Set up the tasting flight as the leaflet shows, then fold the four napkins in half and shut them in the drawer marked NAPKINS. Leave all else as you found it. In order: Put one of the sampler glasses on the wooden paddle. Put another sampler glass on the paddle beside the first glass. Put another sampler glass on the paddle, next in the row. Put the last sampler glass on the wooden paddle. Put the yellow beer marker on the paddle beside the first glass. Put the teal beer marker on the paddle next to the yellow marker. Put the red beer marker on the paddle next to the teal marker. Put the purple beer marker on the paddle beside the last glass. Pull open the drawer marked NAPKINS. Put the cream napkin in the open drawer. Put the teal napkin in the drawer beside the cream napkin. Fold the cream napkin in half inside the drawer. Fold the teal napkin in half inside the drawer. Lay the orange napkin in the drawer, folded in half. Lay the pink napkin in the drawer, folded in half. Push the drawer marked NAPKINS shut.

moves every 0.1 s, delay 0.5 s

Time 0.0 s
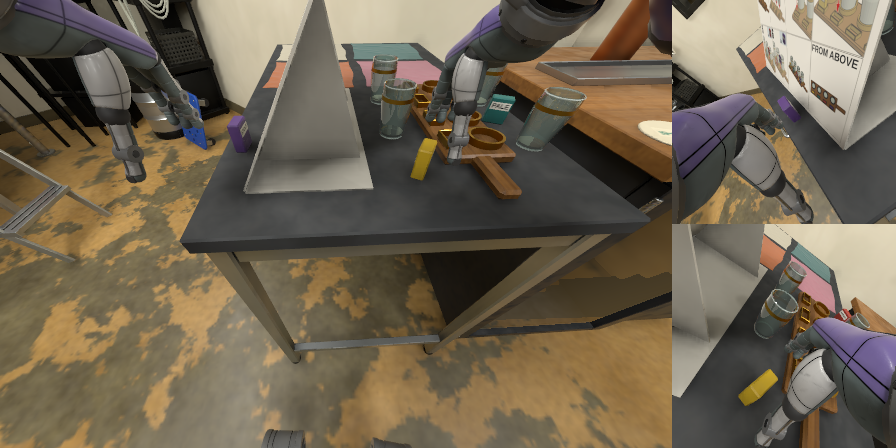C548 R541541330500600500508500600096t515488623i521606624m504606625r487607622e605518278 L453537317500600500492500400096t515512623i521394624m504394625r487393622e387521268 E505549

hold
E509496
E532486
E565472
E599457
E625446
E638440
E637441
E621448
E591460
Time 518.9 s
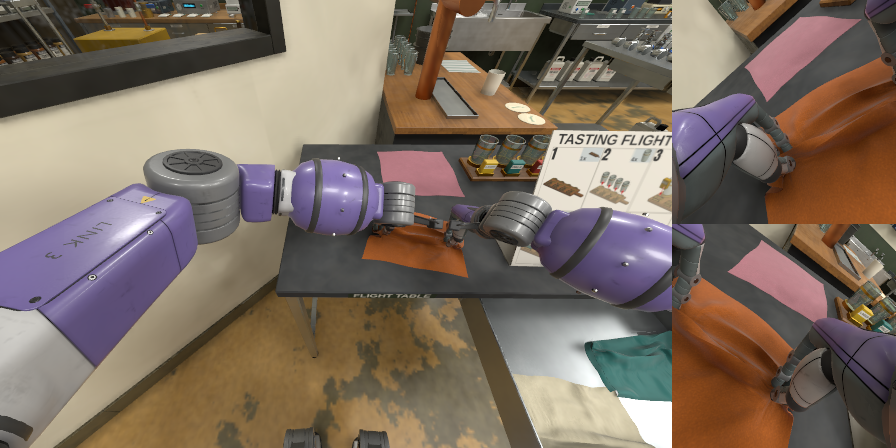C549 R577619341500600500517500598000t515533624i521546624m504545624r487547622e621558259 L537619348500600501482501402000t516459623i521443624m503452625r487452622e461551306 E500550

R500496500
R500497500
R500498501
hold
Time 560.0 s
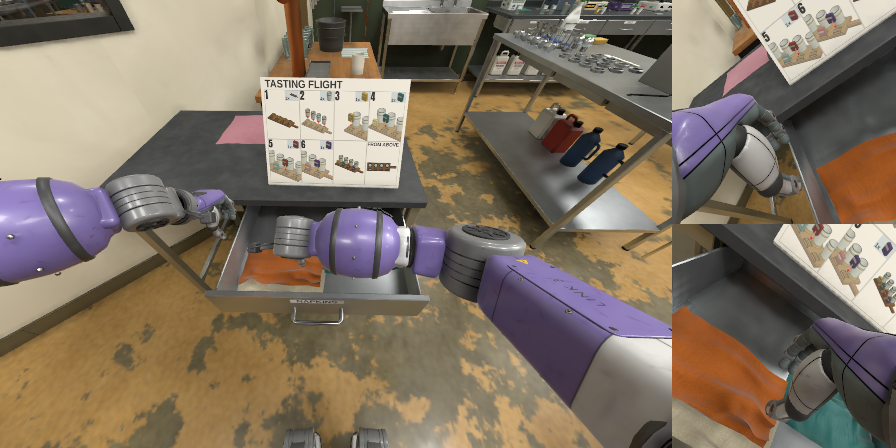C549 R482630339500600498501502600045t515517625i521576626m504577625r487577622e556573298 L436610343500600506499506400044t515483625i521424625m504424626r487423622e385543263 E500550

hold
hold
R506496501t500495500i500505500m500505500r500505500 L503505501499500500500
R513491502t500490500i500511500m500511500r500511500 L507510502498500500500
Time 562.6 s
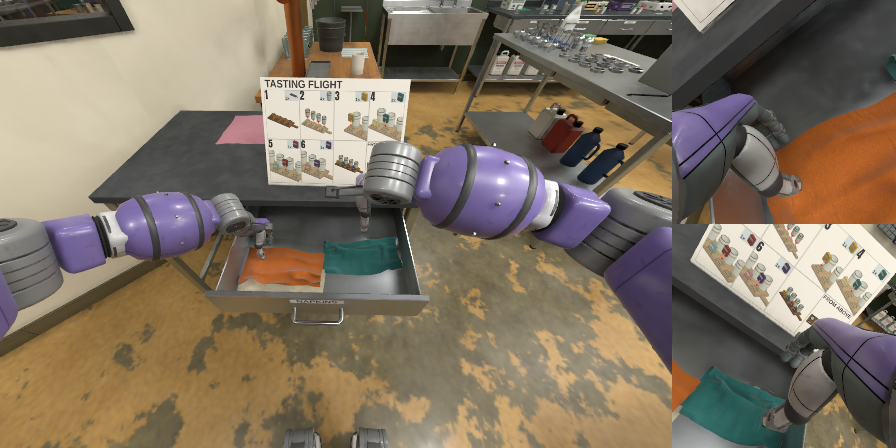C549 R519598344500600501501499600069t515505625i521589626m504588625r487589622e591556294 L449646350500597476499476403044t515483625i521424625m504424626r487423622e407559286 E500550

L500503500
hold
L500502498
L500501496
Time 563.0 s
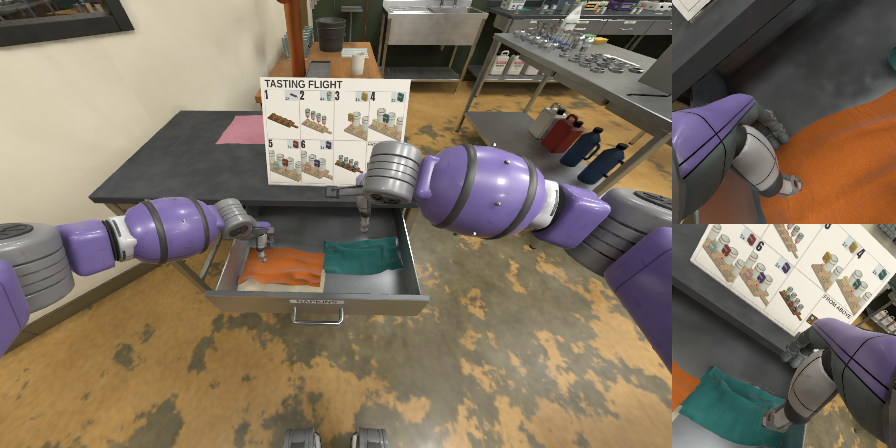C549 R519598344500600501502499600069t515505625i521589626m504588625r487589622e591556294 L449650350500597476499476403044t515483625i521424625m504424626r487423622e409561286 E500550

L499501494m499499500
L499501495
L499501495e498497500
L500501495
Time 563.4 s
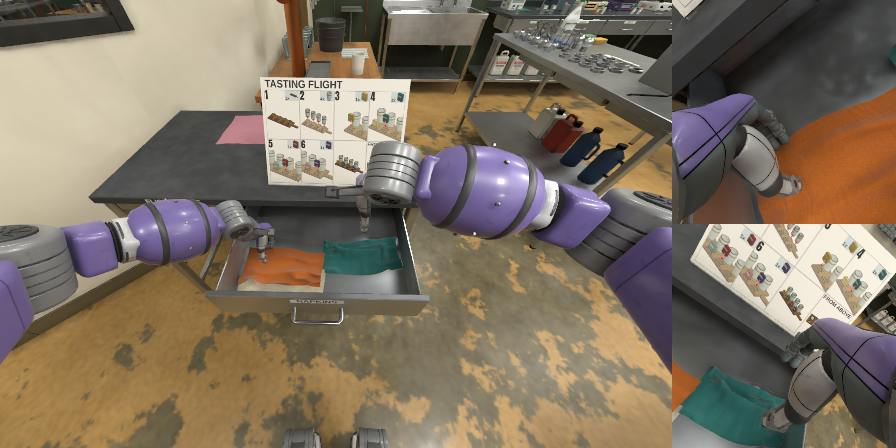C549 R519599344500600501502499600069t515505625i521589626m504588625r487589622e591556294 L449651350500597476499476403044t515483625i521424625m504424626r487423622e409561286 E500550

L500501495i500499501m500499500
L500501495
L500500496
L499500496
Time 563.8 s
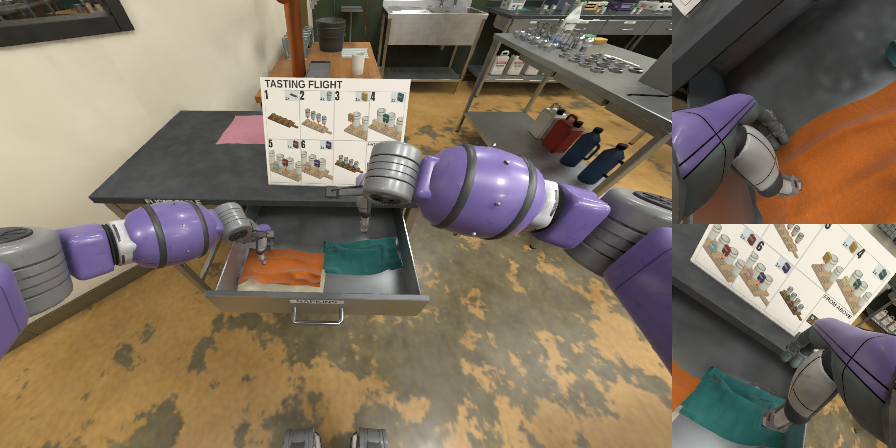C549 R519599344500600501502499600069t515505625i521589626m504588625r487589622e591556294 L449651349500597476499476403044t515483625i521424625m504424625r487423622e408561285 E500550

L499499497m500501500
L500498498
L500497498
L500497496
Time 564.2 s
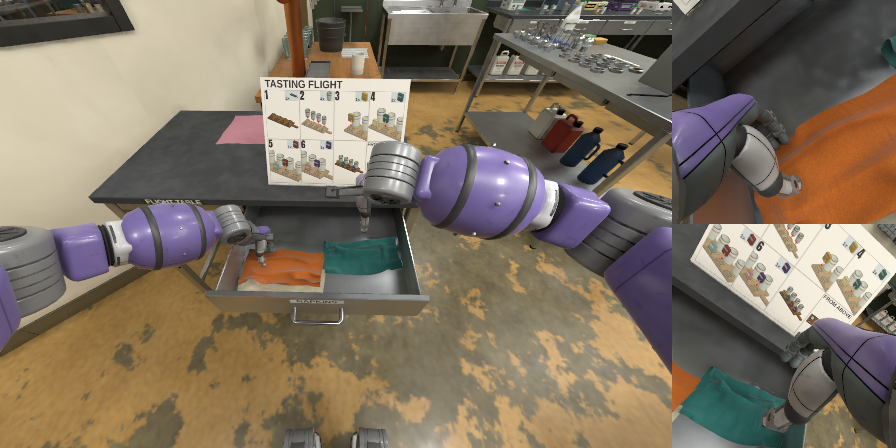C549 R519599344500600501502499600069t515505625i521589626m504588625r487589622e591556294 L449651347500597476499476403044t515483625i521424626m504423625r487423622e407560285 E500550

L500498495
L500499494
L500500493
L500499493
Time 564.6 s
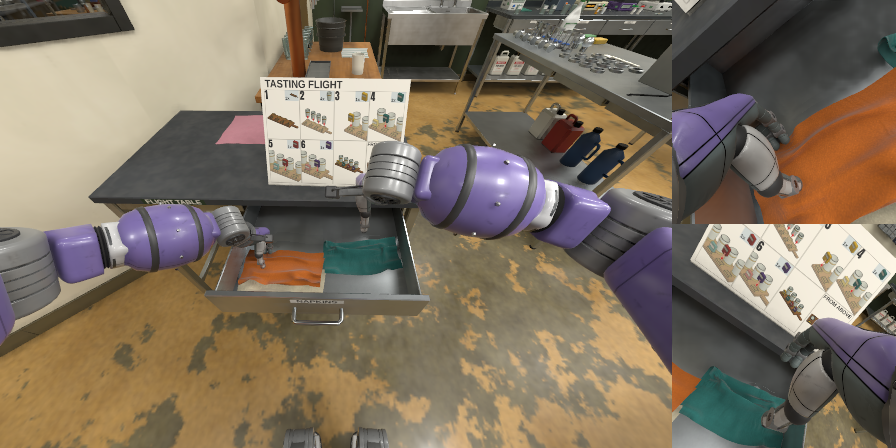C549 R519599344500600501502499600069t515505625i521589626m504588625r487589622e591556294 L449651346500597476499476403044t515483625i521423626m504424625r487423622e406560284 E500550

L500498494
L500496495501500500500
L500492496503500500500
L500488498504500500500
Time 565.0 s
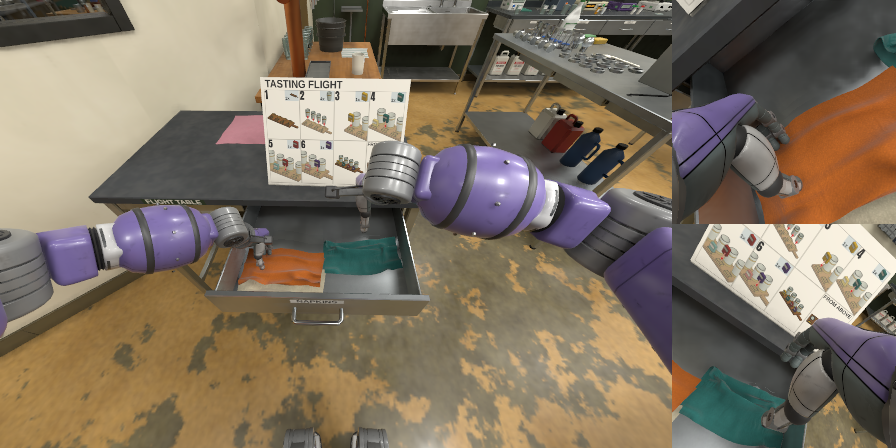C549 R519599344500600501502499600069t515505625i521589626m504588625r487589622e591556294 L449650343500597476499476403044t515483625i521423626m504424625r487423622e404560282 E500550

L500486499505500500500
L500486500505500500500
L500485499505500500500
L503483500505500500500
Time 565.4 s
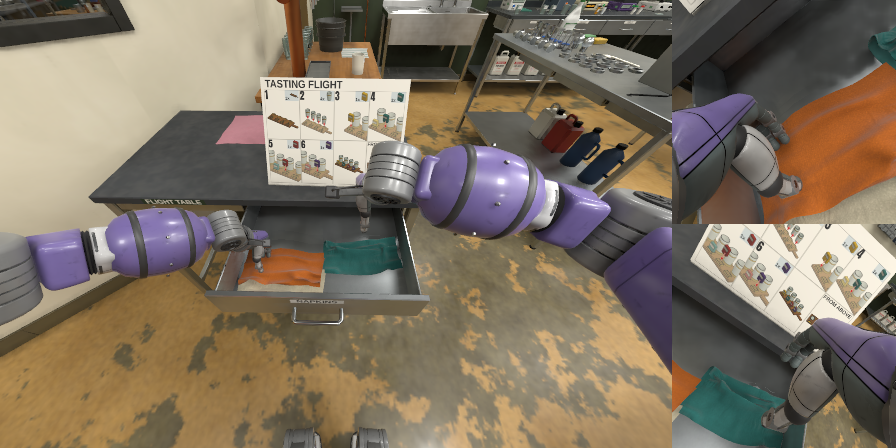C549 R519599344500600501502499600069t515505625i521589626m504588625r487589622e591556294 L449649341500597477499477403044t515483625i521423626m504424625r487423622e402559281 E500550

L505478501505500500500e494491498
L508475502505500500500e495490499
L509473503506500500500e495491499
L509473503506501500500
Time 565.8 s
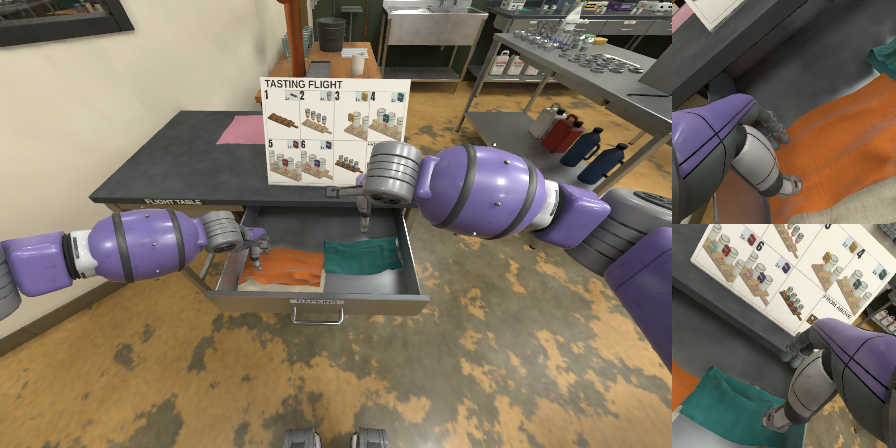C549 R519599344500600501502499600069t515505625i521589626m504588625r487589622e591556294 L449644341499599483499483401044t515483625i521423626m504424625r487423622e400558278 E500550

L509473502505501499500
L509475502505500500500
L505484501
L503494501501500500500
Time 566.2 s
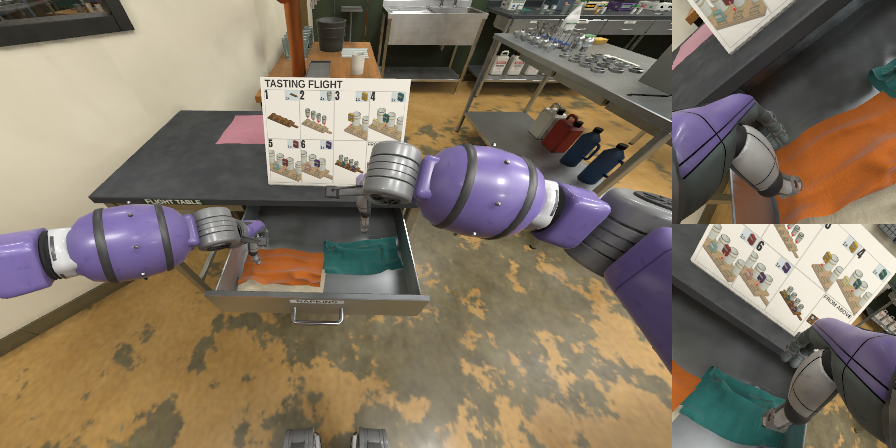C549 R519598344500600501502499600069t515505625i521589626m504588625r487589622e591556294 L452633341500600492499492400044t515483625i521423626m504424625r487423622e397554277 E500550

hold
L500501500
R501500500t500502500i500499500m500497500r500498500 L500499500t500502500i500499500m500498500r500498500
R509500500t500508500i500493500m500492500r500492500 L502494500t500507500i500493500m500492500r500492500
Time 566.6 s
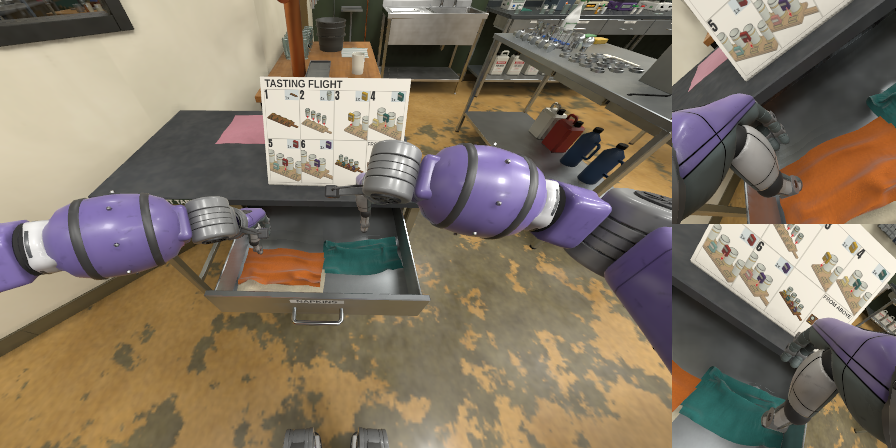C549 R519598343500600501502499600069t515505625i521589626m504588625r487589622e591556294 L455624342500600499498499400044t515483625i521423626m504424625r487423622e396552276 E500550

R518500500t500511500i500489500m500488500r500488500 L506488501t500513500i500487500m500487500r500487500
R529500500t500511500i500490500m500488500r500488500 L510481501501500500500m500488500r500489500
R537500500t500510500i500489500m500488500r500488500 L512475501i500493499
R541500499t500510500i500488500m500488500r500488500e532490476 L513472502e504488508
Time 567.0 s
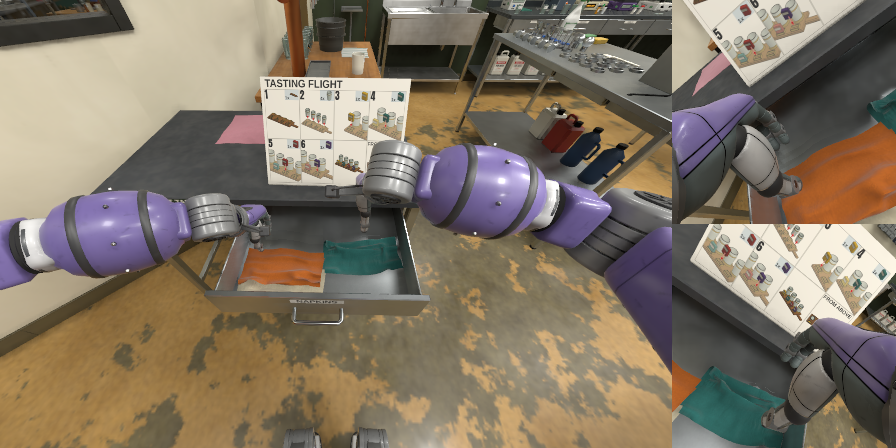C549 R519598343500600501502499600069t515505625i521589626m504588625r487589622e591556294 L456622343500600500498500400044t515483625i521423626m504424625r487423622e396551277 E500550

R542500499t500509500i500488500m500494500r500494500 L514471502r500499500e505487510
R542500499t500509500i500493500m500494500r500494500 L514472502500500500500e505489509
R541500499t500504500i500496500 L513473501e506491509
R533499500t500501499i500498499m500499499 L511477501501500500500e504491507
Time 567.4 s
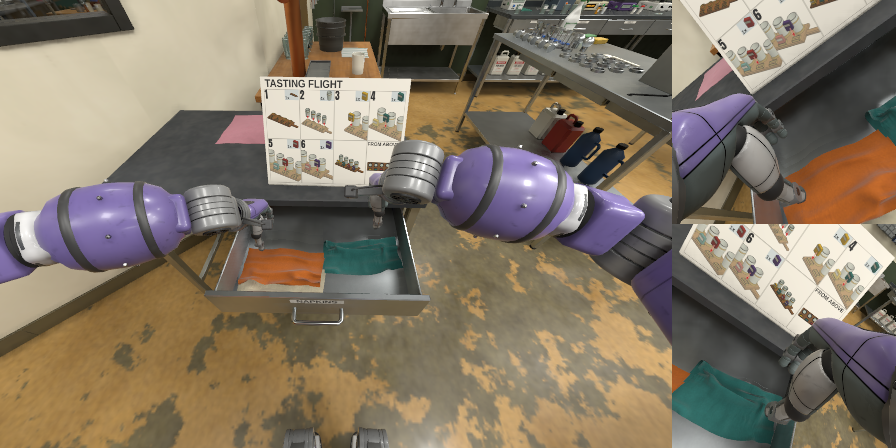C549 R530598343500600501502499600043t515518625i521577626m504574626r487575622e600555288 L459614343500600501498501400070t514495625i521410626m503410625r487410622e396549278 E500550

R524500500499500500500t500502500m500499500 L508484501
R513500500 L504492501
hold
hold
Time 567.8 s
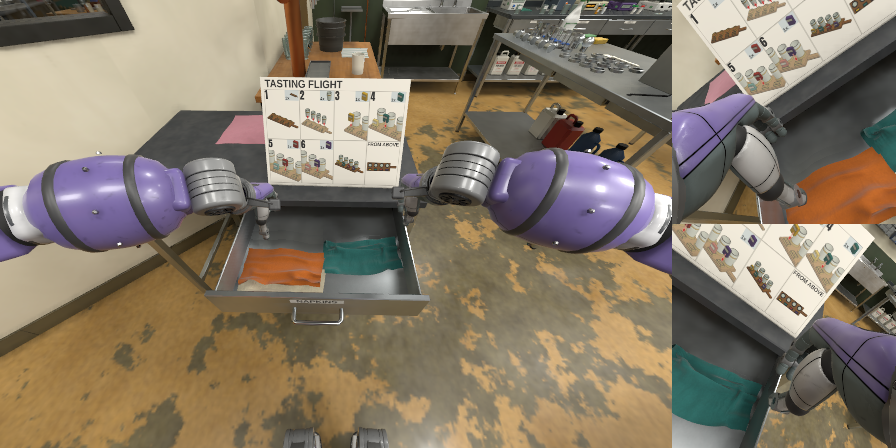C549 R548598343500600502501498600023t515528625i521565626m504565626r487566622e612550278 L465603344500600501499501400072t514496625i521410625m503410625r487409622e398545282 E500550

hold
hold
B500501500
B500504500
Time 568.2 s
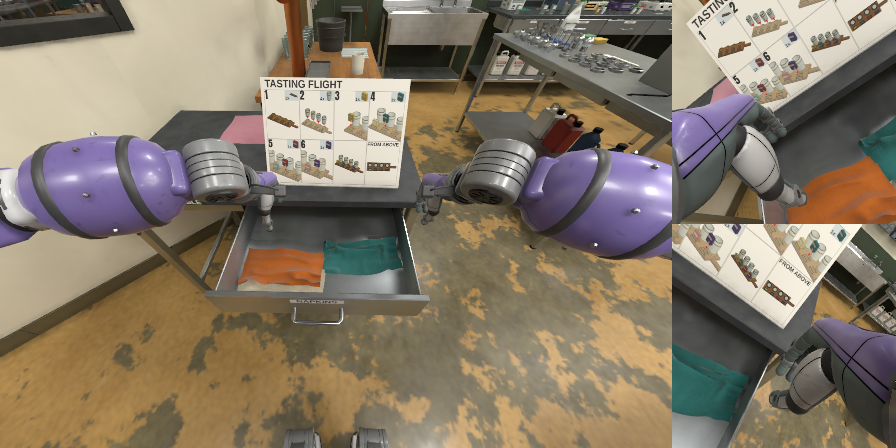C549 R554598343500600501501499600020t515529625i521564625m504564626r487565622e616549273 L467598344500600502498502400072t514496625i521410625m503410625r487409622e399543284 E500550

B501506500
R499500500 B501509500
B501511500
B501514500
B502516500
B502519500
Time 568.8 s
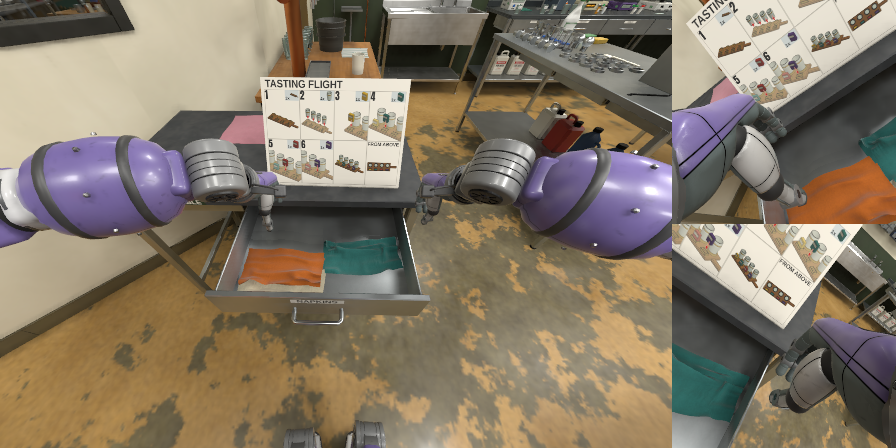C549 R554598343500600501501499600020t515530625i521564625m504564626r487565622e615549273 L467598344500600502498502400072t514496625i521410625m503410625r487409622e399543284 E500550

B503522500
B503523500
B503525500
B503527500
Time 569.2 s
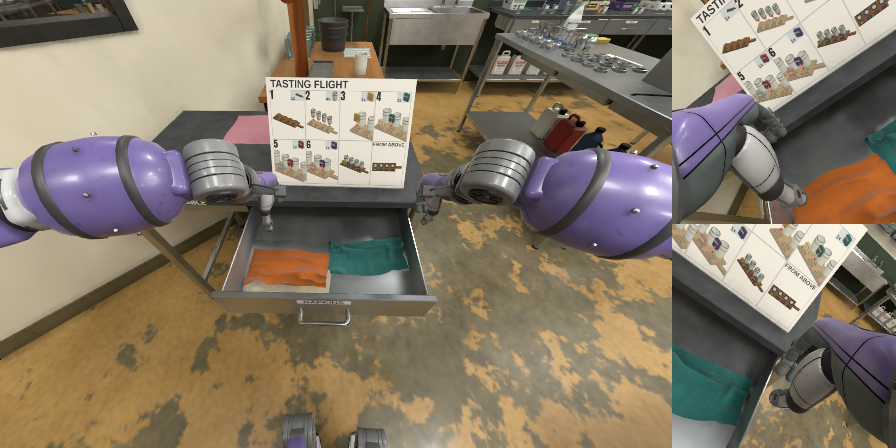C549 R554598343500600501501499600020t515530625i521564625m504564626r487565622e615549274 L467598344500600502498502400072t514496625i521410625m503410625r487409622e398543284 E500550

B503530500
R499500500 B503531499
B503533499
B504534500
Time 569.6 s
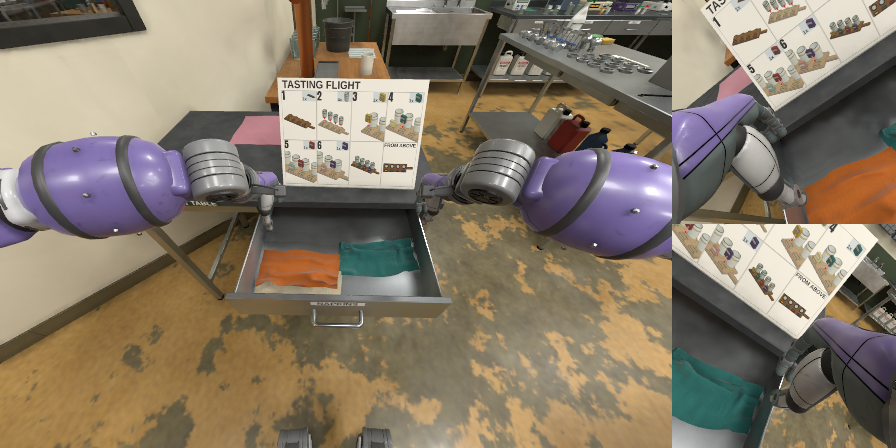C549 R554598343500600501501499600020t515530625i521564625m504564626r487565622e614549274 L467599344500600502498502400072t514496625i521410625m503410625r487409622e398543284 E500550

B504535500
B504537500
B504539500
B505540500
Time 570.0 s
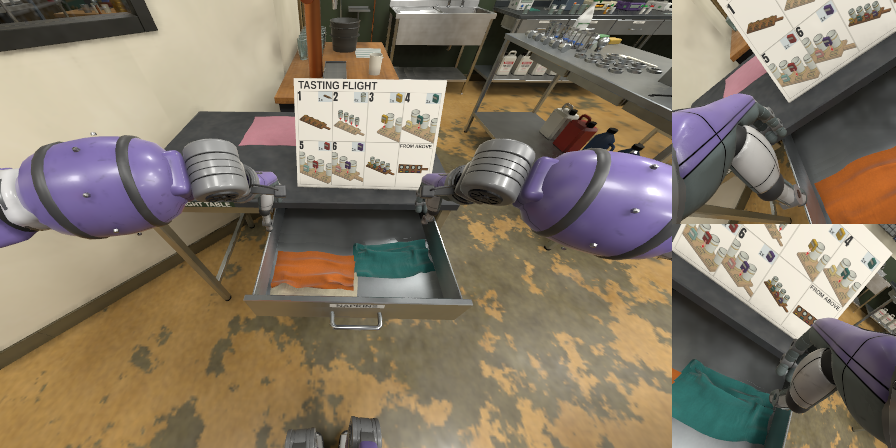C549 R554598343500600501501499600020t515530625i521564625m504564626r487565622e615549273 L467598344500600502498502400072t514496625i521410625m503410625r487409622e399543283 E500550

B505540500
L500500501 B504540500
B504541500
B505542499
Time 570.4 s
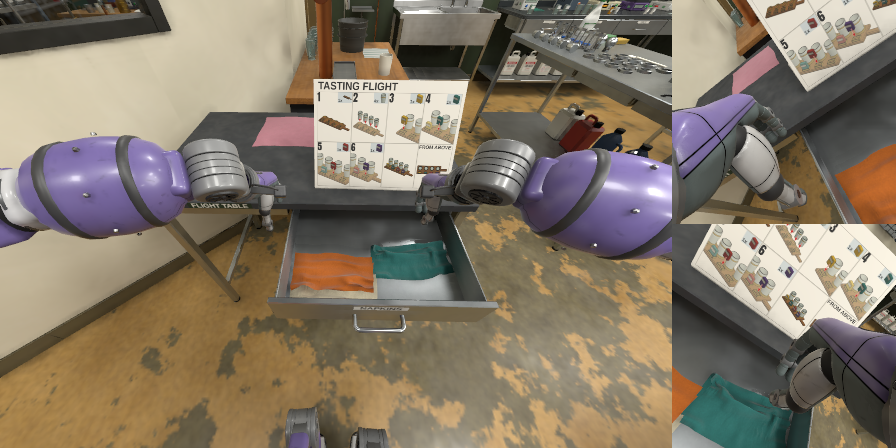C549 R554598343500600501501499600020t515530625i521564625m504564626r487565622e616549273 L467599344500600502498502400072t514496625i521410625m503410625r487409622e399543283 E500550

B505543499
B504542500
B504542500
B505542500
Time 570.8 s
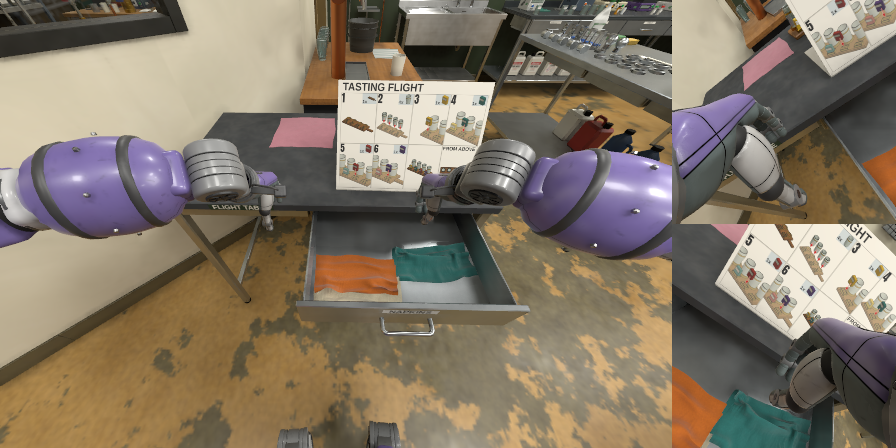C549 R554598343500600501501499600020t515530625i521564625m504564626r487565622e613549273 L467599344500600502498502400072t514496625i521410625m503410625r487409622e397543284 E500550

B505541500
B505541500
B504539500
B504539500
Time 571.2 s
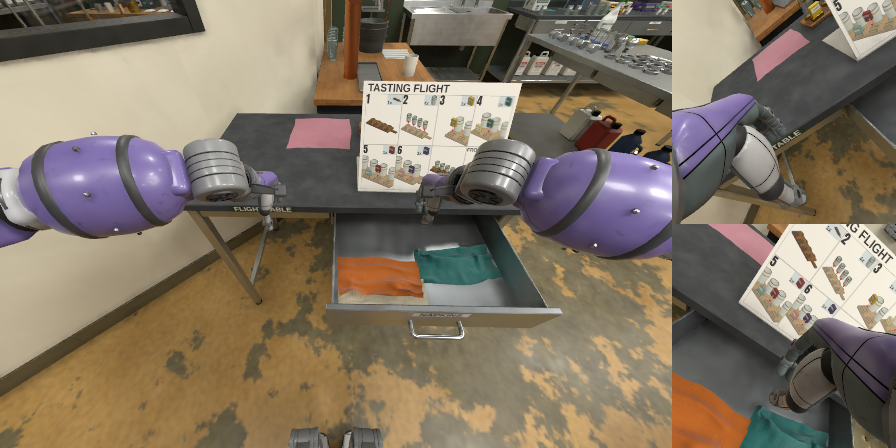C549 R554598343500600501501499600020t515530625i521564625m504564626r487565622e616549273 L467599344500600502498502400072t514496625i521410625m503410625r487409622e399543283 E500550

B504537500
B504537499
B504535500
B504534500
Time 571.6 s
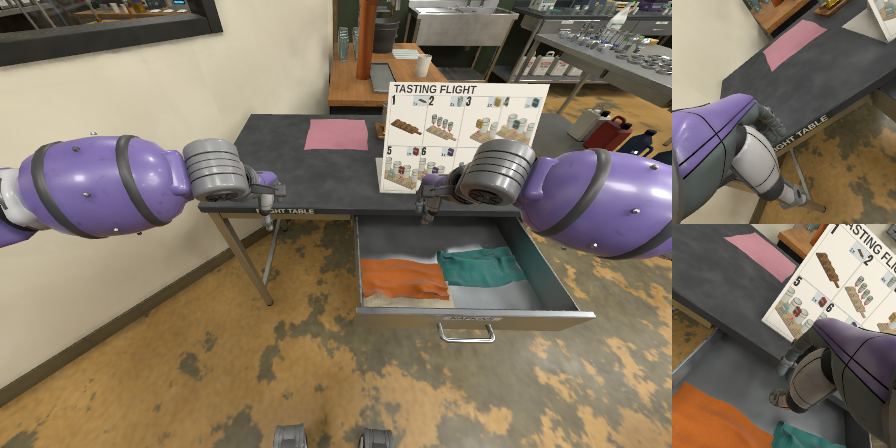C549 R554598343500600501501499600020t515530625i521564625m504564626r487565622e616549273 L467598344500600502498502400072t514496625i521410625m503410625r487409622e400543283 E500550

B503531500
B503530499
B503528500
B503527500
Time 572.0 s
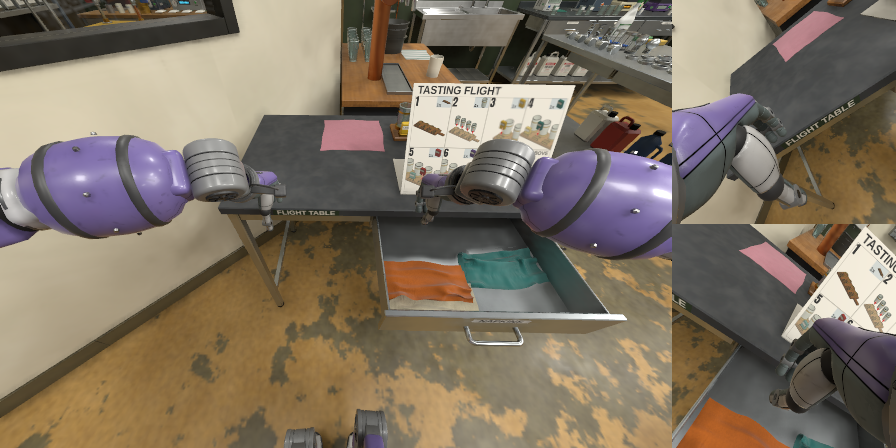C549 R554598343500600501501499600020t515530625i521564625m504564626r487565622e616549273 L467598344500600502498502400072t514496625i521410625m503410625r487409622e400543284 E500550

B503524500
B503522500
B502519500
B502518500
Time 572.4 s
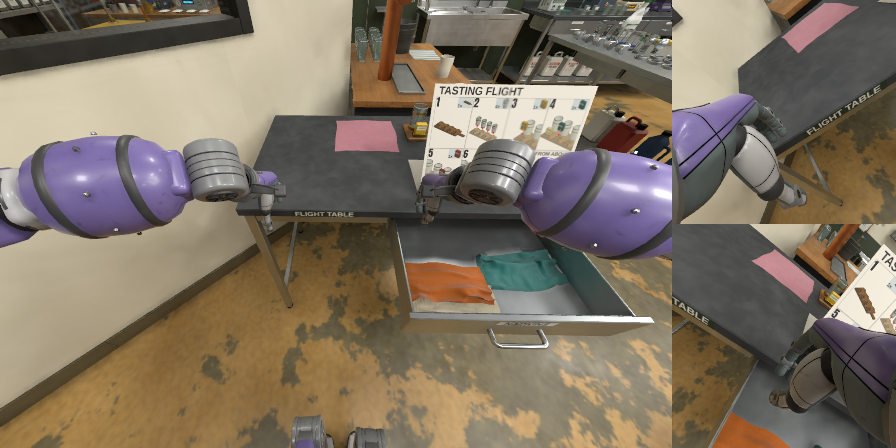C549 R554598343500600501501499600020t515530625i521564625m504564626r487565622e616549273 L467598344500600502498502400072t514496625i521410625m503410625r487409622e400543284 E500550

B501515500
B501512500
B501509500
B501507500
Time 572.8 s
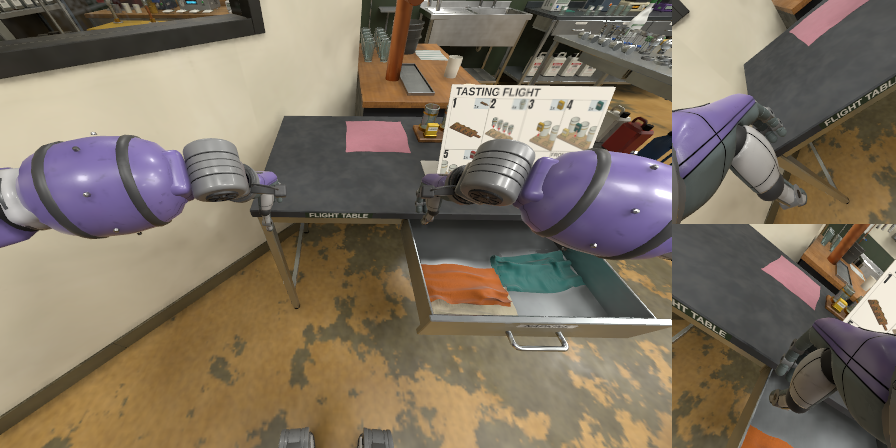C549 R554598343500600501501499600020t515530625i521564625m504564626r487565622e615549273 L467598344500600502498502400072t514496625i521410625m503410625r487409622e398543284 E500550

B501505500
hold
B505502500
B513503500
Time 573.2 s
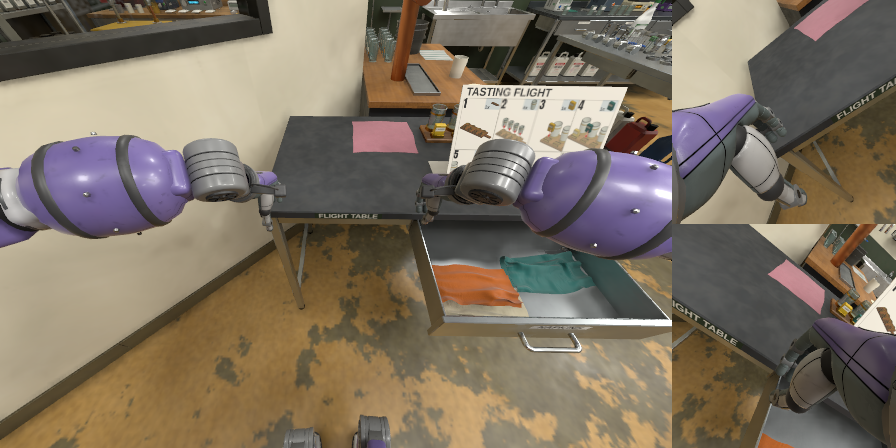C549 R554598343500600501502499600020t515530625i521564625m504564626r487565622e616549273 L467598344500600502498502400072t514496625i521410625m503410625r487409622e399543284 E500550

B525506500
B536509500
B546511499
B553513499
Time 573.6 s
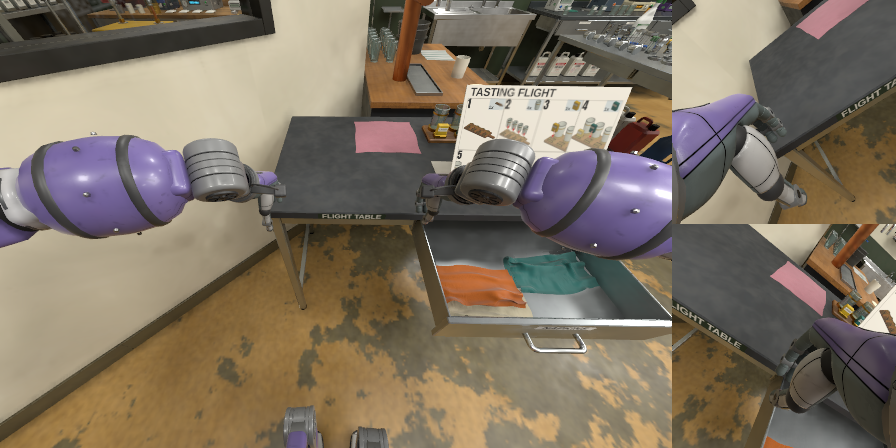C549 R554598343500600501501499600020t515530625i521564625m504564626r487565622e616549274 L467598344500600502498502400072t514496625i521410625m503410625r487409622e399543284 E500550

B558515500
B563516500
B568516500
B568516500
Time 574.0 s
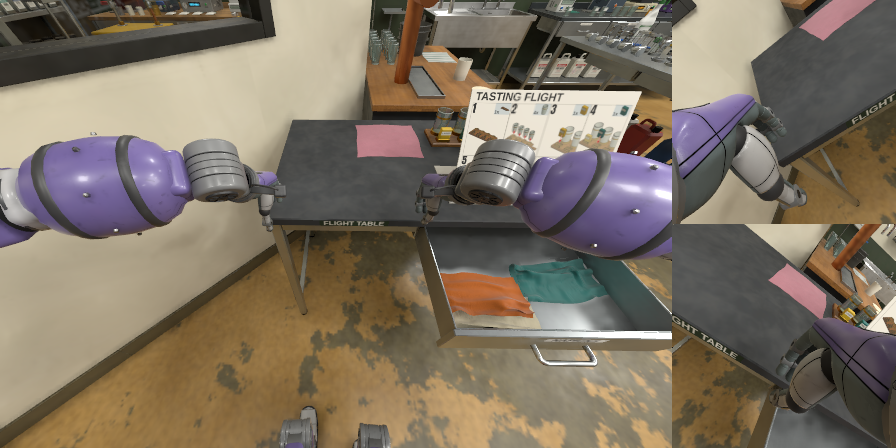C549 R554598343500600501501499600020t515530625i521564625m504564626r487565622e615549274 L467598345500600502498502400072t514496625i521410625m503410625r487409622e399543284 E500550

B568517500
B564516499
B560515499
B552513500
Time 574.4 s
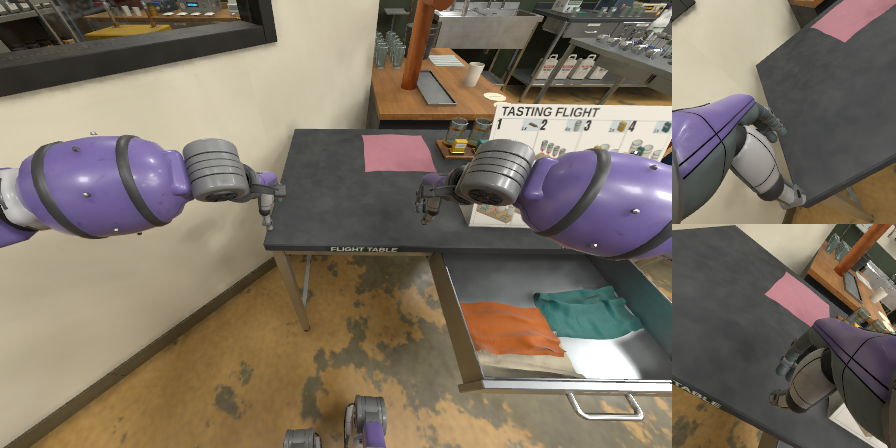C549 R554598343500600501501499600020t515530625i521564625m504564626r487565622e615549274 L467598345500600502498502400072t514496625i521410625m503410625r487409622e399543284 E500550

B544511500
B536509500
B526506500
B515503500
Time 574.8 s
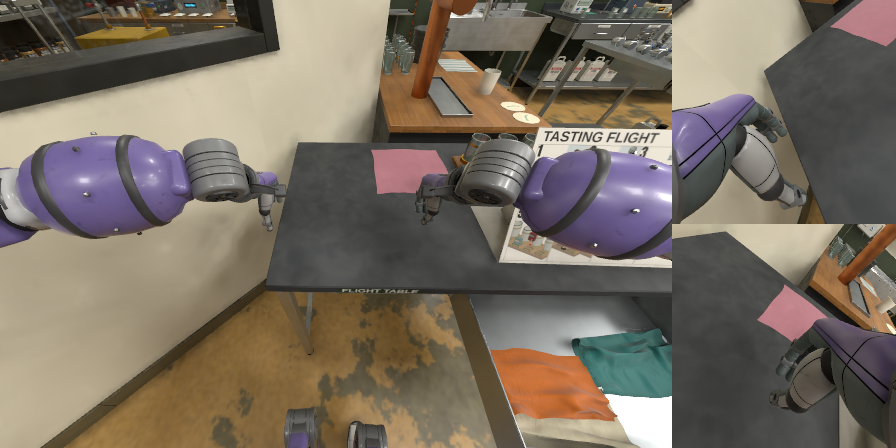C549 R554598343500600501501499600020t515530625i521564625m504564626r487565622e616549273 L467598344500600502498502400072t514496625i521410625m503410625r487409622e399543284 E500550

hold
hold
hold
hold
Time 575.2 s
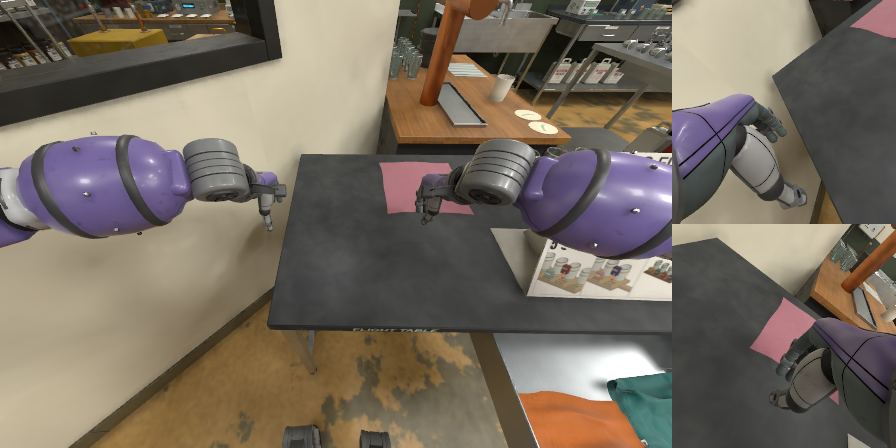C549 R554598343500600500501500600020t515530625i521564625m504564626r487565622e616549274 L467599344500600502498502400072t514496625i521410625m503410625r487409622e399543284 E500550

hold
hold
hold
R501502508 L500500501
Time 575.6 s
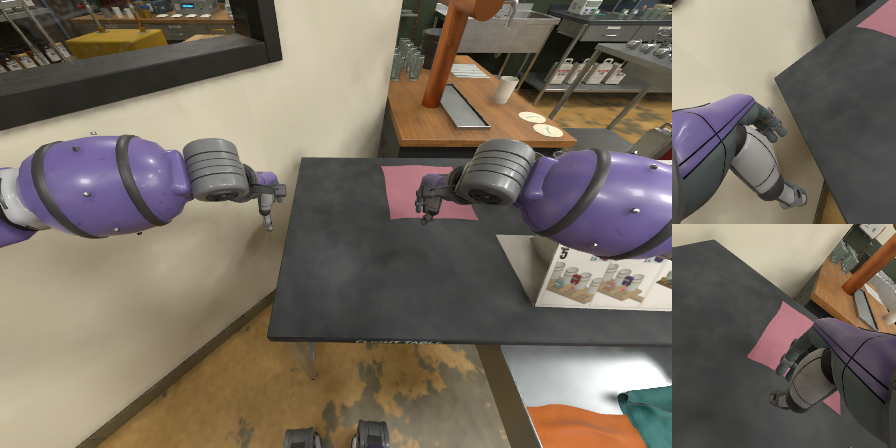C549 R554598343500600501501499600020t515530625i521564625m504564626r487565622e615549273 L467598344500600502498502400072t514496625i521410625m503410625r487409622e399543284 E500550

R502506517 L500501502
R503509528 L501502504
R504511535 L501502505
R504512539 L501501505
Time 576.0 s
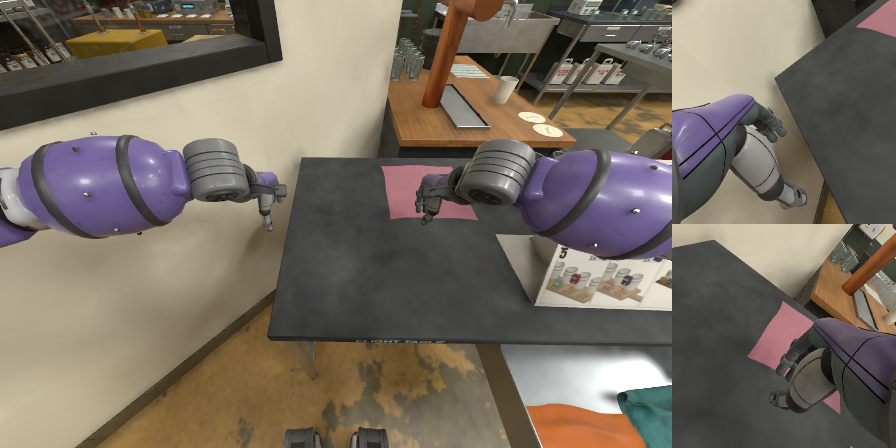C549 R554598343500600501501499600020t515530625i521564625m504564626r487565622e616549273 L467598344500600502498502400072t514496625i521410625m503410625r487409622e399543283 E500550

R504513540 L501502505
R505513540e482504518 L501502506
R505512539e481502518 L501502506
R505512540501500500500 L501501505
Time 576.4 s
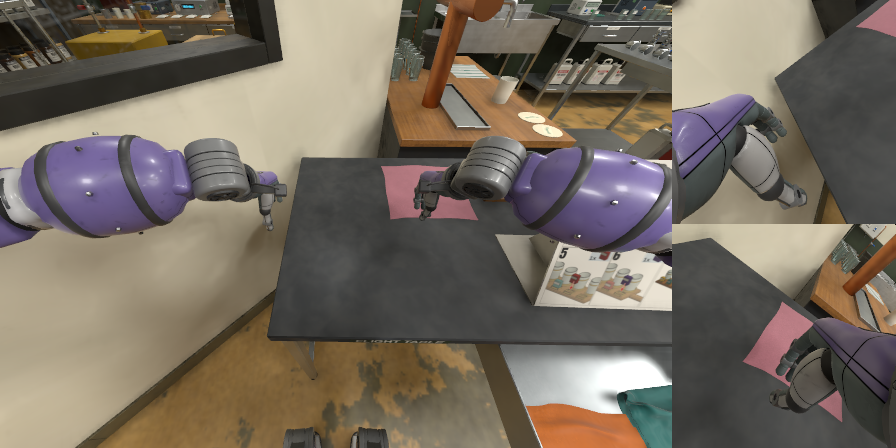C549 R555601349500600500501500600020t515530625i521564625m504564626r487565622e613550276 L467599345500600502498502400072t514496625i521410625m503410625r487409622e400543284 E500550

R504513538 L500502505
R504513533 L501502505
R503513526 L501502505
R502513515 L501502505
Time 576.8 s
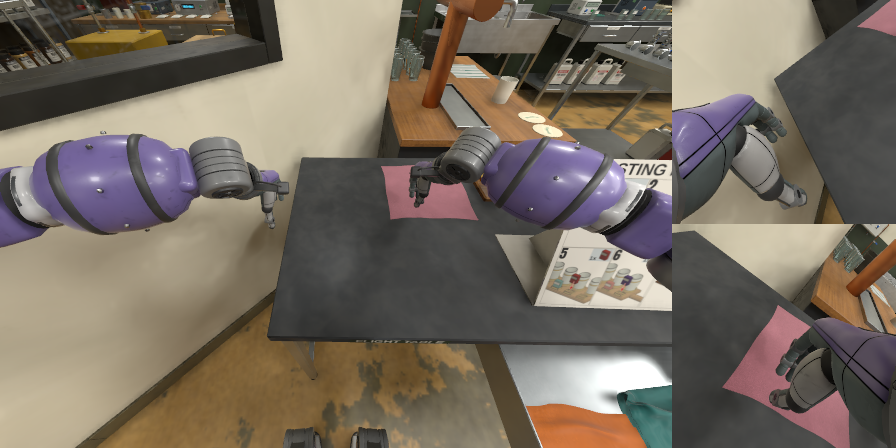C549 R557606368500600500501500600020t515530625i521564625m504564626r487565622e604553286 L467600348500600502498502400072t514496625i521410625m503410625r487409622e401544285 E500550

R501514506 L501502505
R501513501 L501501505
R500511500 L501501505
R500508500 L500502506
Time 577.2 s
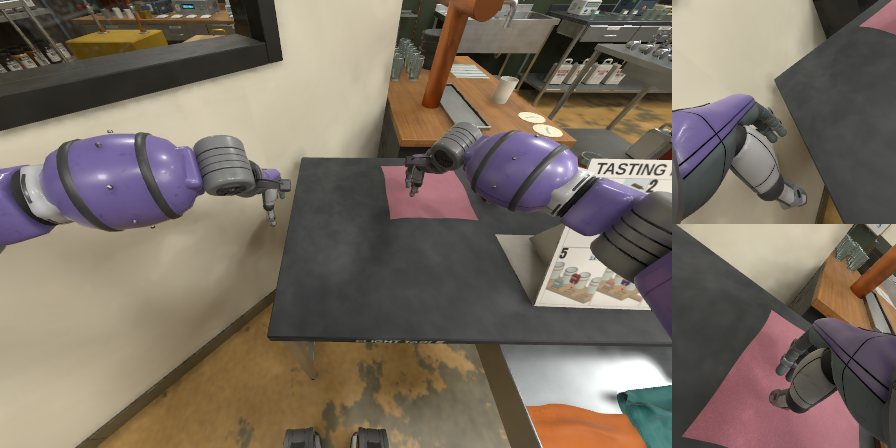C549 R559611381500600500501500600020t515530625i521564625m504564626r487565622e596554292 L468600350500600502498502400072t514496625i521410625m503410625r487409622e402544286 E500550

R500506500 L501502505
R500504500 L501502505
R499502499 L501502505
R496503498 L501502506
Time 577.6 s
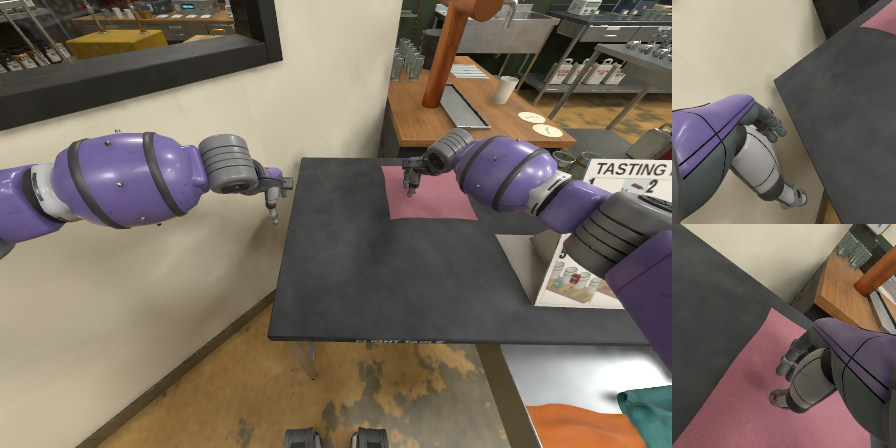C549 R559617385500600500501500600020t515530625i521564625m504564626r487565622e592557294 L468601352500600502498502400072t514496625i521410625m503410625r487409622e403544287 E500550

R491503496 L501501506
R485502494t502499500 L501501506
R480502491t504498500 L501502505
R477502490t504497500e498500501 L500502505
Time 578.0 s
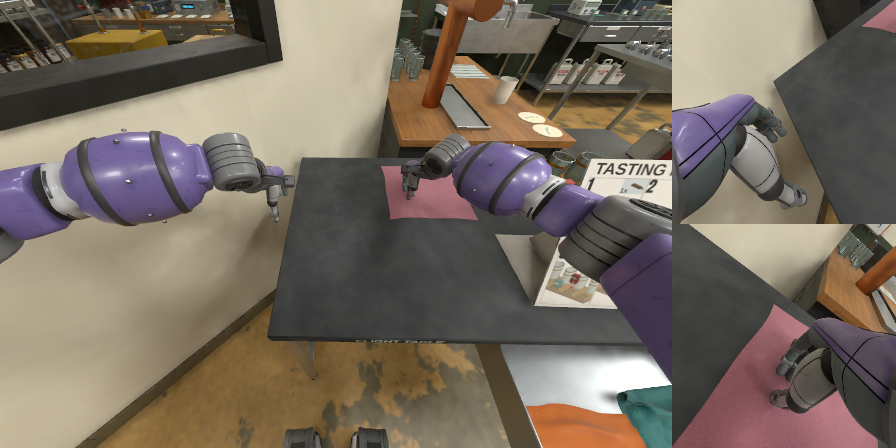C549 R559619385500600501501499600020t515530625i521564625m504564626r487565622e591558294 L468602355500600502498502400072t514496625i521410625m503410625r487409622e405545288 E500550

R477502490 L500502505
R477502491t503497501 L501502506
R478502491m500501500 L501502506
R477502490t503497501 L501501506
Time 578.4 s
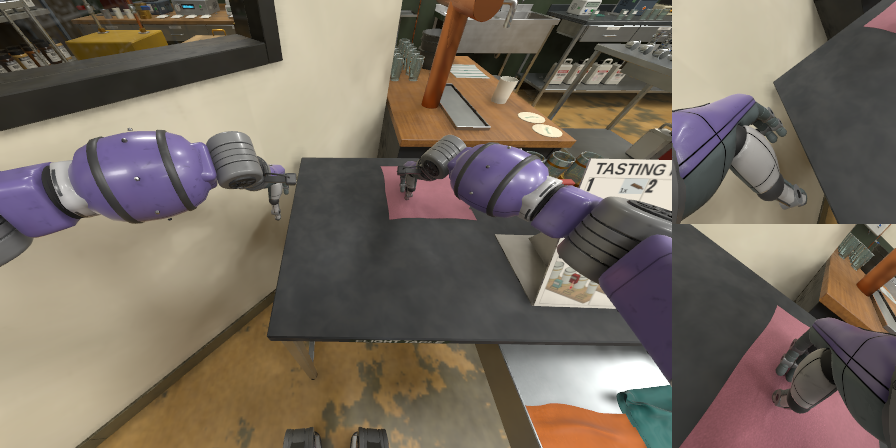C549 R555619384500600501501499600018t513531624i521564625m504564626r487565622e591559293 L469602357500600502498502400072t514496625i521410625m503410625r487409622e406546289 E500550

R476502490 L501501505
R477502490 L500502505
R478502490t503496501 L500502505500499500500
R477502490 L501502506
